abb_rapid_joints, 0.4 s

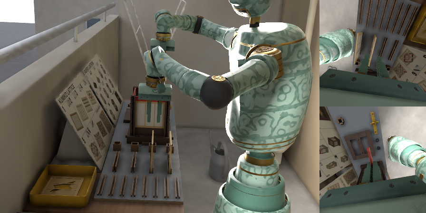R joints 114 55 -91 114 -118 118 108, 445 -247 1046, 0 1 -100, -100 -4 0, 4. L joints 85 57 -72 115 127 -122 11, 450 265 962, 1 0 -100, 100 4 1, 22. Torso joints 287. Base. Camera 397 1537 1415, 3 -95 -31, -100 -4 4
T_ROB_R: MoveAbsJ [113.7,55.0,-91.2,114.3,-117.9,117.9,108.0], vmax, fine, tool0;
T_ROB_R: g_MoveTo 3.7;
T_ROB_L: MoveAbsJ [85.0,57.1,-71.6,115.5,127.4,-122.1,11.1], vmax, fine, tool0;
T_ROB_L: g_MoveTo 21.7;
Set_torso [287.1];
Set_base [0.0,0.0,0.0];

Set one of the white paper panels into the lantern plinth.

T_ROB_R: g_MoveTo 0.2;
T_ROB_L: MoveAbsJ [82.0,57.1,-71.2,115.2,123.8,-120.1,9.2], vmax, fine, tool0;
